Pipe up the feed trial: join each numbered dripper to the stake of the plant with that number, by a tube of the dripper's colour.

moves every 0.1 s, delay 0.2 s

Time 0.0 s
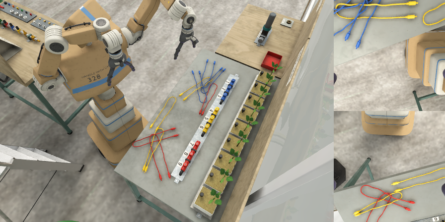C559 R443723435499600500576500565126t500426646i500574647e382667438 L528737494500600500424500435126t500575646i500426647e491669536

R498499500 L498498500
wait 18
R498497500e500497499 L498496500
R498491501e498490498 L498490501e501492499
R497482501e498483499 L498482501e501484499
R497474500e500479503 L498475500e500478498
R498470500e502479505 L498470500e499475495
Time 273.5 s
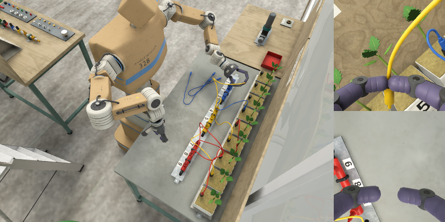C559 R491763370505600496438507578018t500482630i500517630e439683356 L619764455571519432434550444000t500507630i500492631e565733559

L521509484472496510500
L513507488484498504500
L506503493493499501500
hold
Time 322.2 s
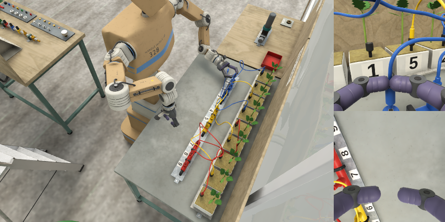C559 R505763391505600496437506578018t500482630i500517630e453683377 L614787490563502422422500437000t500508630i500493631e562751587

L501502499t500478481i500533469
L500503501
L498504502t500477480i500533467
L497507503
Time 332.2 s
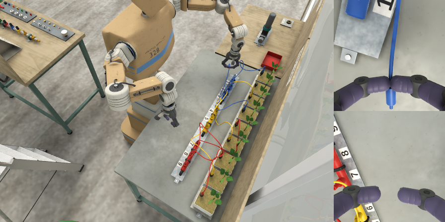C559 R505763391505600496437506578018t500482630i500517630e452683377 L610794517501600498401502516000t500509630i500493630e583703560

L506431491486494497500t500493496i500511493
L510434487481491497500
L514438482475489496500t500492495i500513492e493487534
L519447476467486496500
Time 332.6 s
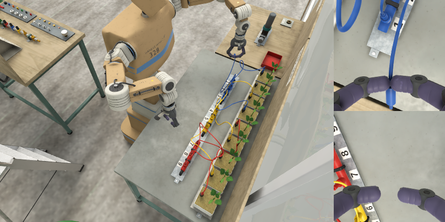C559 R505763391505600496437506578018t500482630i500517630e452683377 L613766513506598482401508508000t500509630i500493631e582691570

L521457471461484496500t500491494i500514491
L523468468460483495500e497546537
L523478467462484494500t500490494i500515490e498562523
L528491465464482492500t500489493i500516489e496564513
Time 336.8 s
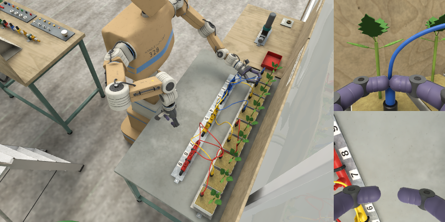C559 R505763391505600496437506578018t500482630i500517630e453683377 L645776471563499423423500437000t500508630i500493631e566752563

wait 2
L499498501t500476478i500535464
Lt500488489i500521482
L499499501t500503497i500500496
L498498503t500509499i500491499
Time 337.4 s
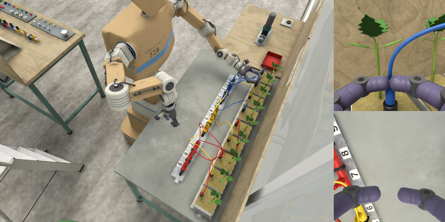C559 R505763391505600496437506578018t500482630i500517630e452683377 L644776471563499423423500437000t500508630i500492631e566752564

L494497508t500510501i500488500
L490494516502501501500t500508502
L488483529504504503500t500503501i500492501
L488471541507508505500t500499500i500497501
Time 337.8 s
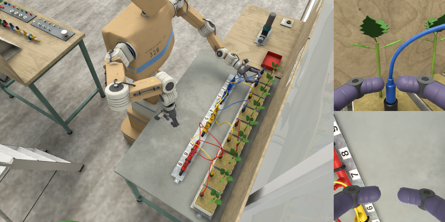C559 R505763391505600496437506578018t500482630i500517630e452683377 L643776472563499423423500437015t500517630i500485630e566752565

L489461549509512506500t500499500i500501500
L487457553512515506500
L480460553517519503500
L473468549522522497500
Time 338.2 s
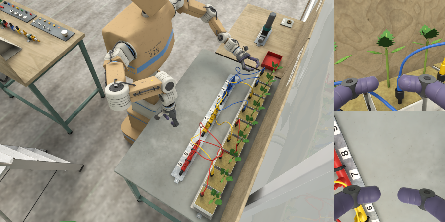C559 R505763391505600496437506578018t500482630i500517630e452683377 L638764489554512416416501446020t500518630i500481631e570741589

L470479542526525484500i500501500
L470489534528529471500
L471497526527532463500
L474501520524533460500
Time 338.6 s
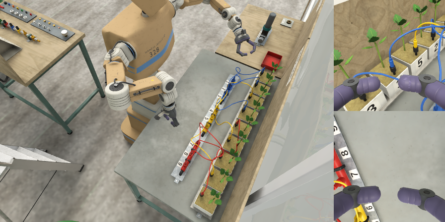C559 R505763391505600496437506578018t500482630i500517630e453683377 L627754507531535412406526477018t500518630i500483631e567719609

L475503517522535459500
L476504516522536459500
L477503515522536460500
L477503513522536462500
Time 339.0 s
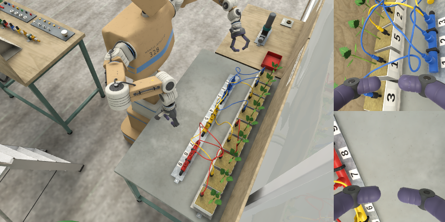C559 R505763391505600496437506578018t500482630i500517630e453683377 L617756516515552416437571532018t500518630i500483631e565712614

L477503512523538462500
L477503512524540464500
L478503512525541467500
L478503512525542470500e515488482
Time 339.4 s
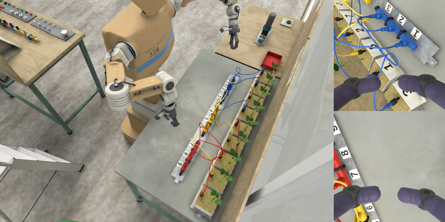C559 R505763391505600496437506578018t500482630i500517630e453683377 L608758521508570429506570571018t500518630i500483631e565708614

L478503511525545473500e516484477
L478503511526547476500e517476473
L478503510527549479500e517467469
L479503510526547483500e514462466
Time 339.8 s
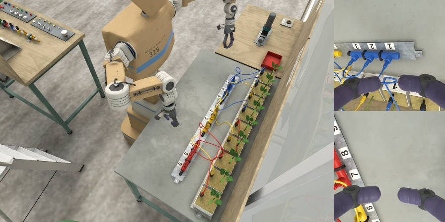C559 R505763391505600496437506578018t500482630i500517630e453683377 L599761527505588453572529563018t500518630i500483631e570703608

L480502510525546488500e511459463
L482502510523542491500e507460461
L487502508518531495500e503467467
L491501506512520498500e501477476
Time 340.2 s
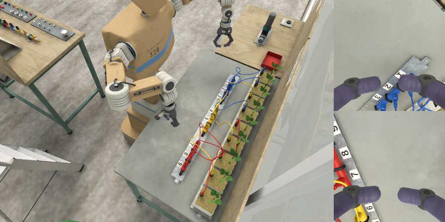C559 R505763391505600496437506578018t500482630i500517630e453683377 L591762532505599484600496508018t500518630i500483631e575689596

L495500503506510500500e501490486
Le501497494
L499499501500500500500
hold
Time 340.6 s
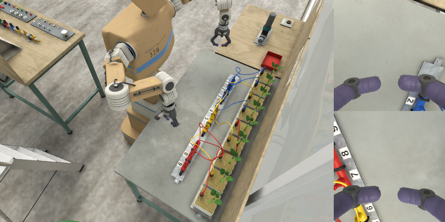C559 R505763391505600496437506578018t500482630i500517630e453683377 L588763534506600497598494481018t500518630i500483631e576679587

hold
hold
hold
hold
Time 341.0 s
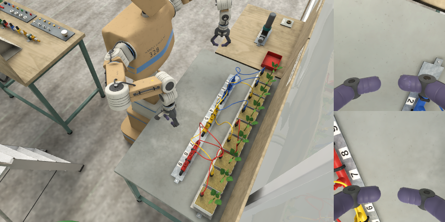C559 R505763391505600496437506578018t500482630i500517630e453683377 L588763534506600497598494481018t500518630i500483631e576679586

hold
hold
hold
hold
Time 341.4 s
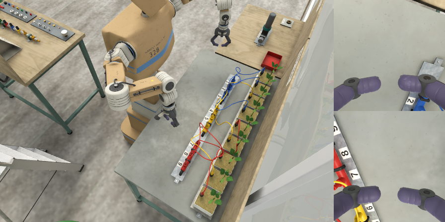C559 R505763391505600496437506578018t500482630i500517630e453683377 L588763534506600497598494481018t500518630i500483631e576679586

done
